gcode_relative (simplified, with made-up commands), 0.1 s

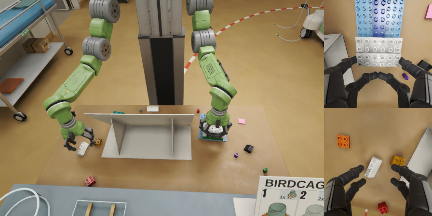R 544 -341 55, 0 0 -100, -34 94 0, 62, tips 19 -39 146, 18 39 147, -18 39 147, -18 -38 147. L 482 267 67, -1 0 -100, 11 99 0, 89, tips 18 53 146, 18 -52 146, -18 -6 139, -18 7 139. Base. Camera 1011 117 802, -68 -10 -73, -7 100 -7

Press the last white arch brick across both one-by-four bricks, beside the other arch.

T1 G91 G1 X0.0 Y0.0 Z0.0 A0.0 B0.0 C0.0 S62.2
T2 G91 G1 X-0.3 Y-0.6 Z-2.5 A0.0 B0.0 C0.0 S74.1
